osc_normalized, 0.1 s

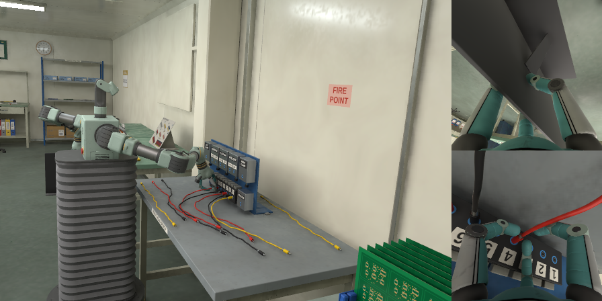R 619 -183 40, 45 2 -89, -9 100 -2, 25, tips 0 -21 133, 18 10 133, -17 10 133. L -64 678 51, -2 25 -97, 3 -97 -25, 0, tips 0 7 146, 5 -6 146, -4 -6 145. Base. Camera -179 -2113 650, 40 90 -18, 91 -40 6

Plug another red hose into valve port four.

[-0.027, -0.004, 0.056, 0.000, 0.000, 0.000, 0.65, 0.000, 0.000, 0.000, 0.000, 0.000, 0.000, 0.000, 0.000, 0.000, 0.000, 0.000, 0.000, 0.000, 0.000, 0.000, 0.19, 0.000, 0.000, 0.000, 0.000, 0.000, 0.000, 0.000, 0.000, 0.000, -0.002, 0.000, -0.001]
